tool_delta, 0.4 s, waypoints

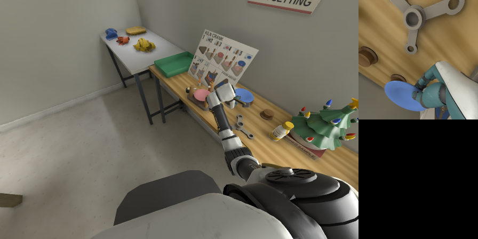R 366 507 550, 75 16 64, -12 99 -11, 0, tips 14 41 124, 18 54 125, 7 53 124, -10 41 57, -21 40 52. Base. Camera 615, 0 79 61, 100 0 0

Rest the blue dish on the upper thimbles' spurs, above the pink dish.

R470471407500500500500t504530485i502483492m499487493r499501499l500502498 B500500500
